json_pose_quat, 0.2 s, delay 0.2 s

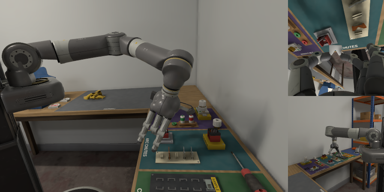R 439 -368 90, -2 38 -92, -91 -39 -15, 27, tips 0 -28 158, 30 100 174, 0 22 160, -30 106 171. Base. Camera 71 -812 414, 54 78 -30, 80 -59 -8
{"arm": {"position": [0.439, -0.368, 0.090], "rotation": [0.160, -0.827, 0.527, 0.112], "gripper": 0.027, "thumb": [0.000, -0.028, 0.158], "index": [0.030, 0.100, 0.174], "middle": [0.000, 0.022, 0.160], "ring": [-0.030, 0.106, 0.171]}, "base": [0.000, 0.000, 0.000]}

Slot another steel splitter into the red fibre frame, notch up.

{"arm": {"position": [0.462, -0.351, 0.091], "rotation": [0.205, -0.733, 0.635, 0.131], "gripper": 0.012, "thumb": [0.000, -0.024, 0.157], "index": [0.030, 0.101, 0.173], "middle": [0.000, 0.018, 0.158], "ring": [-0.030, 0.111, 0.168]}}
